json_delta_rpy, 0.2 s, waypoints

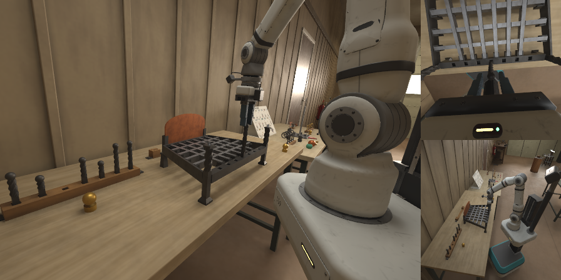R 229 -313 220, 0 0 -100, -57 -82 0, 36. Base. Camera 339 382 329, 2 -97 -26, -100 -4 7

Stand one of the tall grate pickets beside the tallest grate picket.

{"arm": {"position": {"x": 24.1, "y": 3.6, "z": 28.2}, "rotation": {"roll": 0.1, "pitch": 0.0, "yaw": 0.0}}}
